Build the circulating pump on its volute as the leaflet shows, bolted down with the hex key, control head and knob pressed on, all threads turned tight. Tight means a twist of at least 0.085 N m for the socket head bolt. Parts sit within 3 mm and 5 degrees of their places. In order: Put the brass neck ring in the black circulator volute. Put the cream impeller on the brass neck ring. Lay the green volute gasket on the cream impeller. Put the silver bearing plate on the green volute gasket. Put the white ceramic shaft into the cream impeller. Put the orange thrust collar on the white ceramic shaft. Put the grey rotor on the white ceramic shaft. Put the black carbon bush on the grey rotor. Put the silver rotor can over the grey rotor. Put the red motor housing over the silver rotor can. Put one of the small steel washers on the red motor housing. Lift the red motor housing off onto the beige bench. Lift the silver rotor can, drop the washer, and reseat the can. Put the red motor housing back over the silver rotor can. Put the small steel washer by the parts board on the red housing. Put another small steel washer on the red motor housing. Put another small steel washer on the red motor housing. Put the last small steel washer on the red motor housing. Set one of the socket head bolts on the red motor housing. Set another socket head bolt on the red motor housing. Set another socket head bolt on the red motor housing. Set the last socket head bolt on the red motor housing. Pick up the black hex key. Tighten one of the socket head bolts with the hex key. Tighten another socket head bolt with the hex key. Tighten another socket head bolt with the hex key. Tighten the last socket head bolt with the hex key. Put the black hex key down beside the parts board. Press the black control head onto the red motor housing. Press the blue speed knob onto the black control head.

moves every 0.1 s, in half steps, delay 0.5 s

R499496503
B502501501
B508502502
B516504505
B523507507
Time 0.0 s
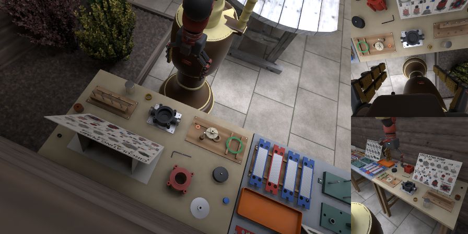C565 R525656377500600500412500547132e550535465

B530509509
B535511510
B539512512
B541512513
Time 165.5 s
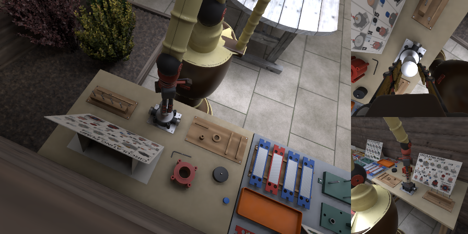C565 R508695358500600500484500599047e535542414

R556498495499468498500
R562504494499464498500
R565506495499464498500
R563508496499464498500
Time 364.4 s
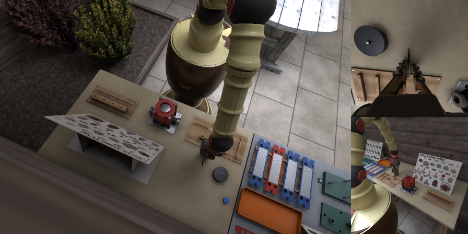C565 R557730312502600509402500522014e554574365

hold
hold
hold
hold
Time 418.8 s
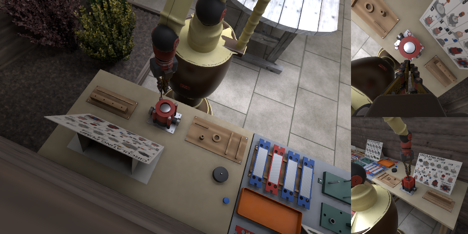C565 R503680369499600501415500448003e542536431

R499496507500396500500
R498498505500416500500
R498502505500452500500
R499506503500482500500
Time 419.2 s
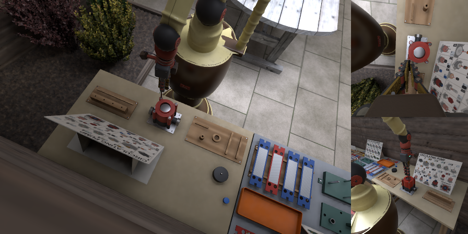C565 R504680370499600500485500401003e543536432

R499504503
hold
hold
hold
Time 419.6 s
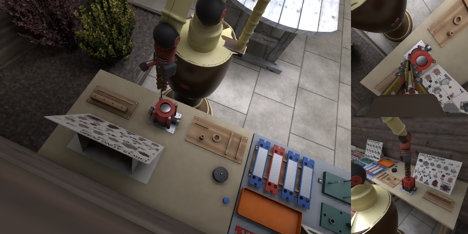C565 R504681371499600499551500414003e543536433

R501498502500532500500
R502498499500566500500
R501498497500594500500
R500498496500612500500
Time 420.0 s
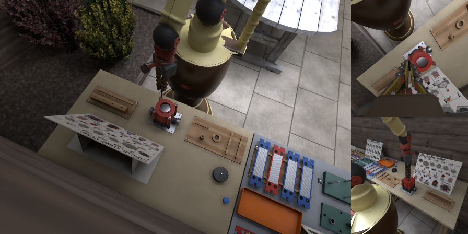C565 R504682371499600499554500416003e542536433

R498498496500620500500
R496498497498622501500
R496498497497624499500
R495498498498624501500
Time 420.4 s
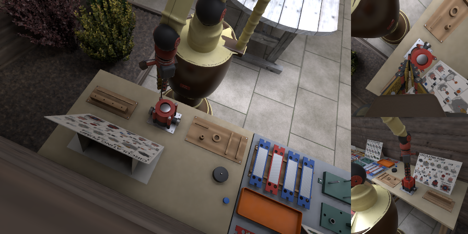C565 R504682371499600500526500403003e542536432

R493498499500622500500
R493498499500622500500
R492498502498624501500
R493498504498624501500
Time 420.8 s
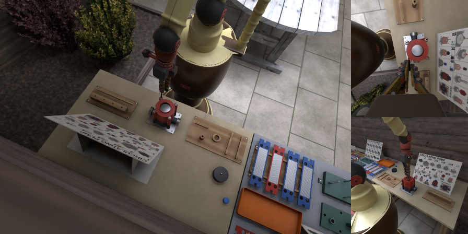C565 R504682370499600501444500417003e542536431

R494498506498624501500
R494498506500622500500
R495498507500622500500
R496498509500624500500
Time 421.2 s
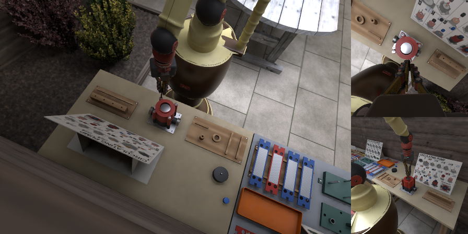C565 R502682369500600502400500492003e541537429

R497498508498624501500
R498498510500622500500
R500498509500622500500
R500498509500624500500
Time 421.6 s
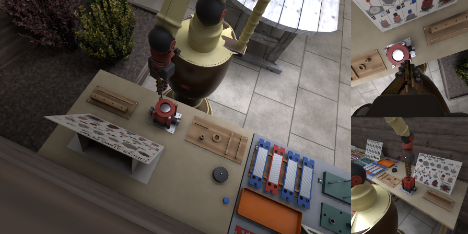C565 R501682369501600501431500572003e540537429

R502498508500624500500
R504498507500620500500
R498498501500460500500
hold
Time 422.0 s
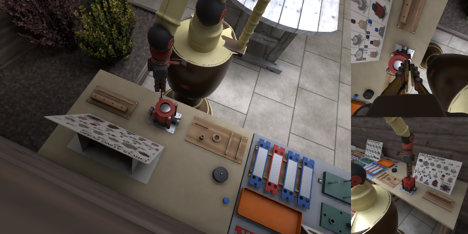C565 R501682371502600500512500599003e540536430

hold
hold
hold
R502496504500518500500
